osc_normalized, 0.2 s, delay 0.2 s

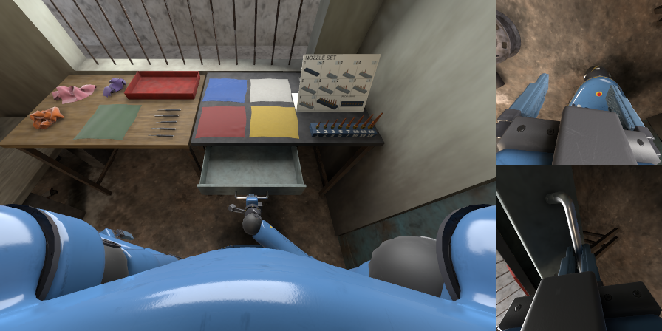R 401 -16 753, 71 0 -70, -70 0 -71, 12. L 180 550 774, 0 0 -100, 71 -71 0, 94. Base. Head 0 58. Camera 101 1 1547, 53 0 -85, 0 -100 0

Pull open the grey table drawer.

[-0.032, -0.002, -0.003, -0.012, 0.016, -0.014, 1.00, 0.000, 0.000, 0.000, 0.000, 0.000, 0.000, -1.00, 0.000, 0.000, 0.000, 0.000, 0.000]
